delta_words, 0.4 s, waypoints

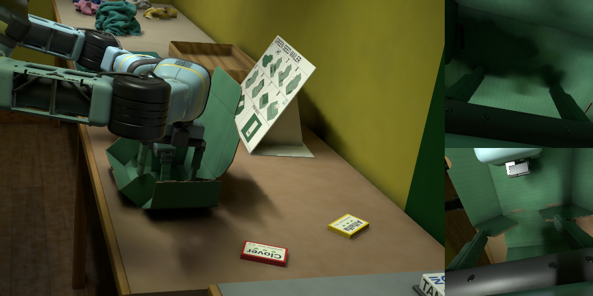R -55 570 1312, -11 99 -3, 94 12 32, 109. L -78 645 1453, 2 100 0, 28 0 -96, 106. Base. Camera 660, 4 36 93, 99 -12 0

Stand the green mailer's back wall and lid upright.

R right 18 down 13 away 5 tipnear 1 tipleft 2 close 30 L left 1 down 12 away 1 tipnear 1 open 1 B500500500
